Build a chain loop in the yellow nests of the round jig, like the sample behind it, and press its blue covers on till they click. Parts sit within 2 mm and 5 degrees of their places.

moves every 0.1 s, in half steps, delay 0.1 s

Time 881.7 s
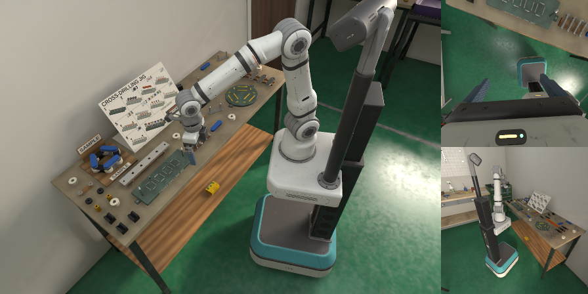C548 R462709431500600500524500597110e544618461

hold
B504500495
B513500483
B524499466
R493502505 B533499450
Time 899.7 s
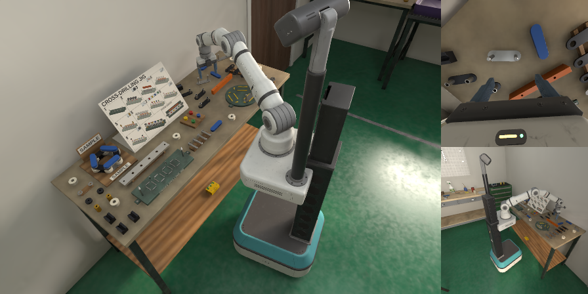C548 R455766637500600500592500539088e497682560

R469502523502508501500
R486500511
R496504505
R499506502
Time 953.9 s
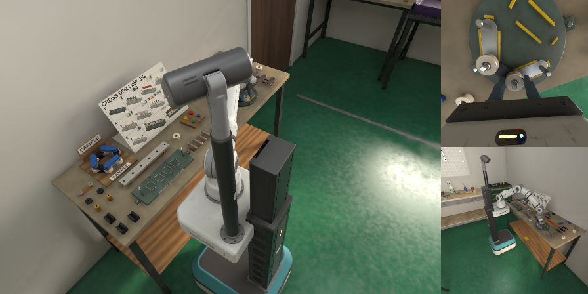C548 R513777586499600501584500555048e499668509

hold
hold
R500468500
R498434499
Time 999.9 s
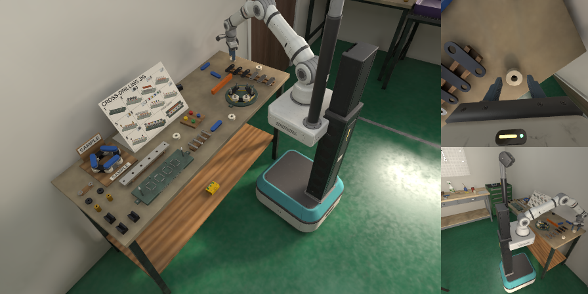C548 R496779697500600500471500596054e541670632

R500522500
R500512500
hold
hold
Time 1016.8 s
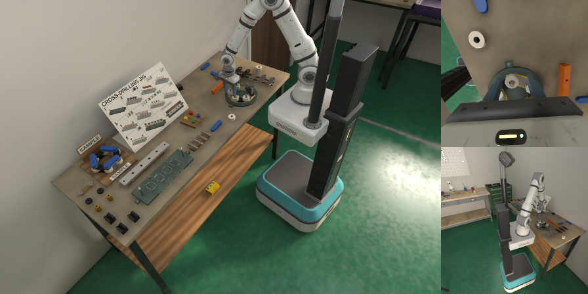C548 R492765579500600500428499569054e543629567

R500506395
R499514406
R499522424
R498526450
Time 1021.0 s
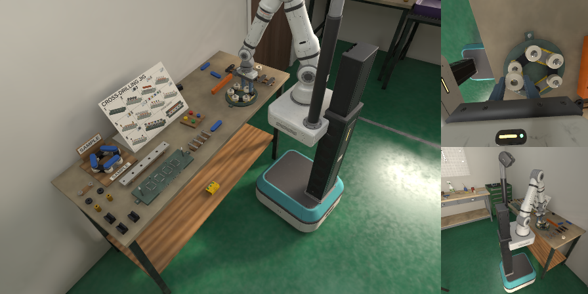C548 R520763593499600499427501568038e559622573

R534504548
R523504531
R510506516
R502508505
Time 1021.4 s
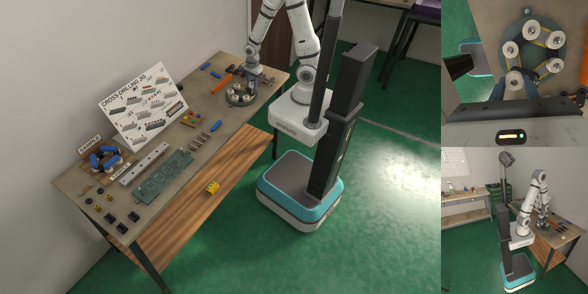C548 R524764598500600499427500569038e561622577

hold
hold
hold
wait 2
R500518500
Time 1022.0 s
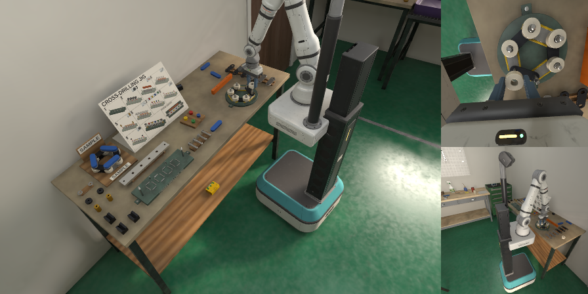C548 R524764598500600499427500569038e560622577

R502536501
R501540503
R499530502
R500524500
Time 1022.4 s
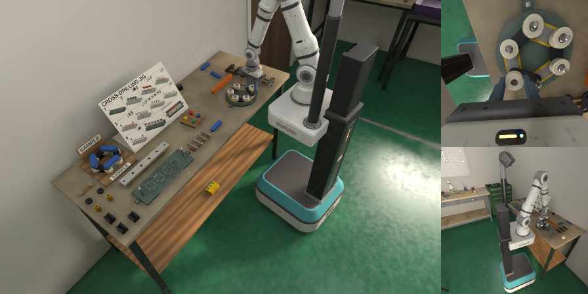C548 R524771599500600499427501569038e553626582

R500526500
R500526500
R500524500
R500516500
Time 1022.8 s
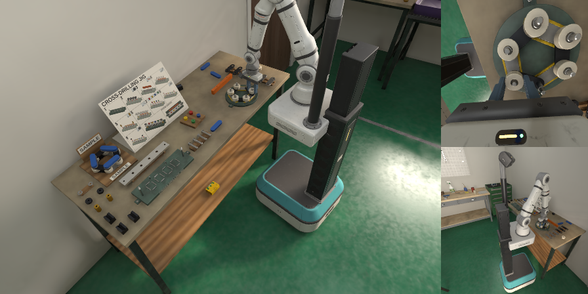C548 R524776599500600499427500568038e548629585

hold
R500500500
hold
R500500500500500500510
hold
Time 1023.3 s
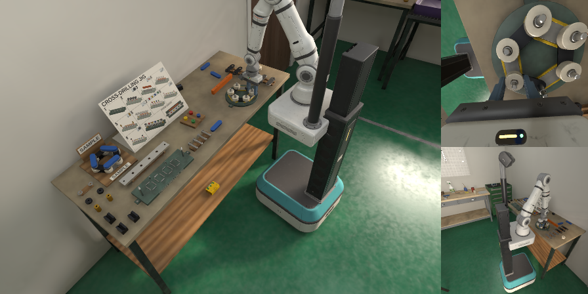C548 R524777599500600499427500569038e548630585

hold
hold
hold
hold
R500466500
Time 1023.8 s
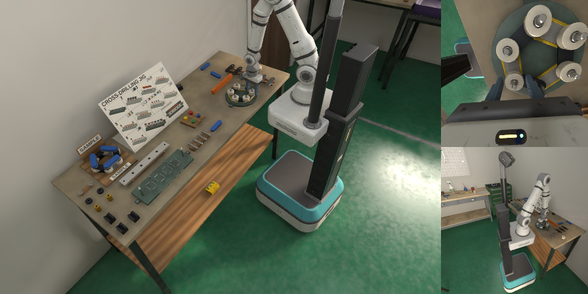C548 R524777599500600499427501569048e548630585

R502434505502500501506
R510428534
R517448569
R520476599
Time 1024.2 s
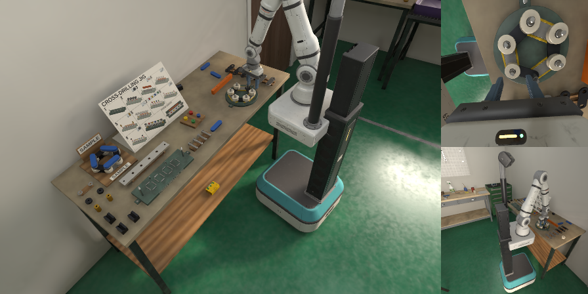C548 R525765605499600500427499569054e560623581

R524494610
R527504613
R528504616
R528506616
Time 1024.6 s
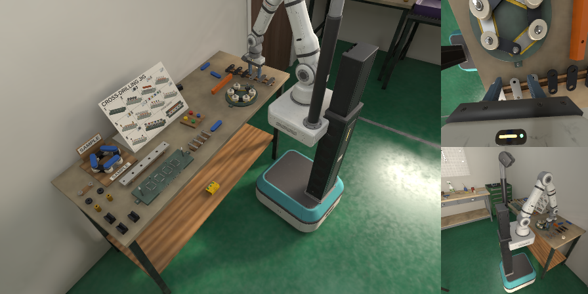C548 R531764631499600499427500569054e563626592

R526504615
R525504617
R526506615
R524514605
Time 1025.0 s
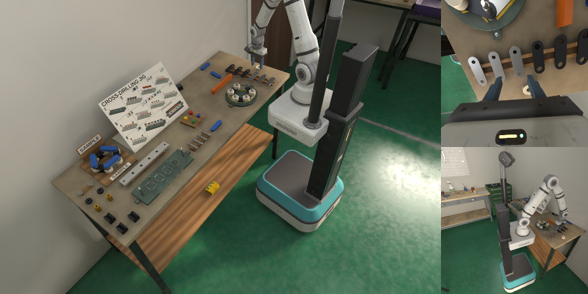C548 R536765655499600499427500568054e564631605

R520520590
R514524563
R509524536
R505520513
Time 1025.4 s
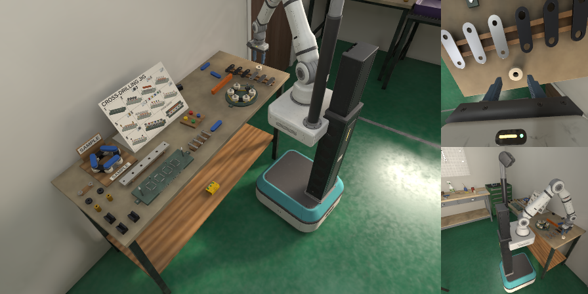C548 R539770666499600499427500568054e564637615

R500512504
R498506499
R498502499
hold
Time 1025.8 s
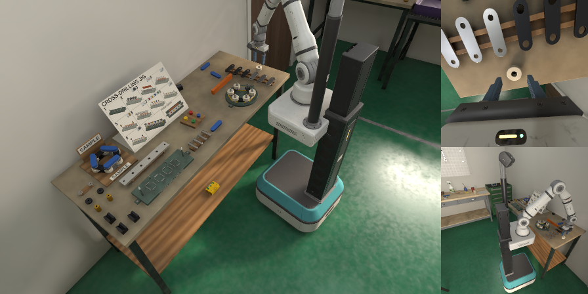C548 R539772667499600500427500568054e564639616

hold
R500518500
R501536498
R499546497
R498540499
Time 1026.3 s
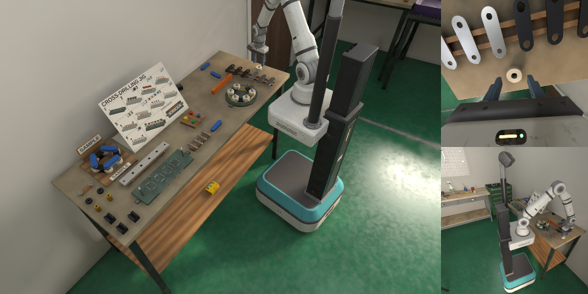C548 R539776666499600500427500568054e562642620

R500530500
R500522500
hold
R500504500
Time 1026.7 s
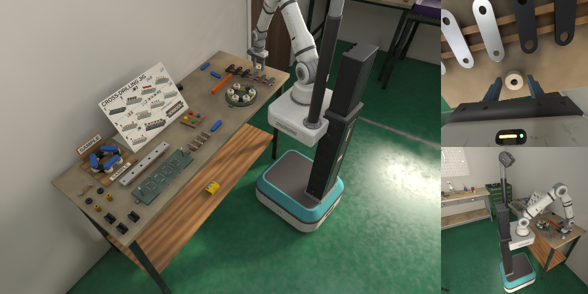C548 R539782666499600500427500568054e561645622

hold
R502500501500500500476
hold
hold
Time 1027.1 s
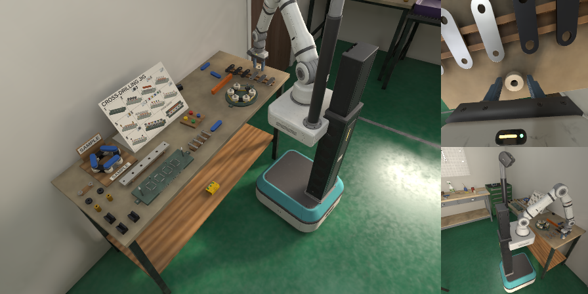C548 R539783666499600500427500568044e561645622

hold
hold
hold
hold
R500500500500500500490
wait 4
R500470500
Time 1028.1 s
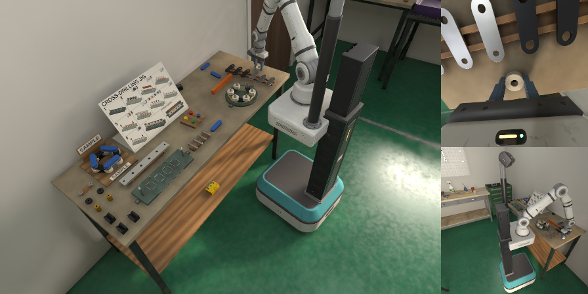C548 R539783666499600500427500568038e561645623

R499438497
R496412489
R493406479
R481424453
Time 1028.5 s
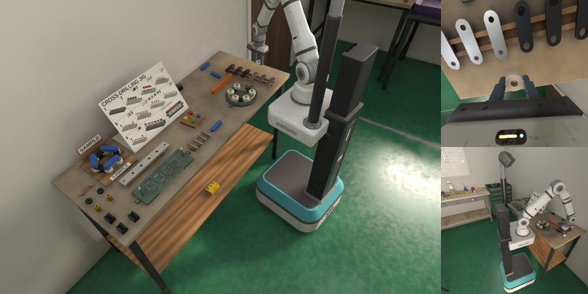C548 R538767665499600500427499568038e565636613

R471452423
R462482405
R459498402
R460504400
